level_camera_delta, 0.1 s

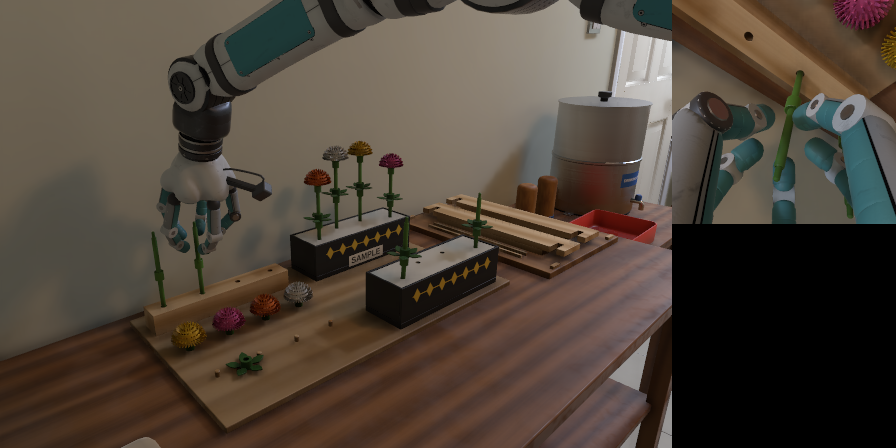R -223 297 760, -20 95 24, -92 -10 -38, 33, tips 0 -24 146, 23 -7 146, 15 19 146, -14 20 147, -23 -7 146. Base. Camera 441, -1 34 94, 100 2 0

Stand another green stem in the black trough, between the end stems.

R500529500500500500499t500500501i501499501m500500500r500500500l499499500 B500500500
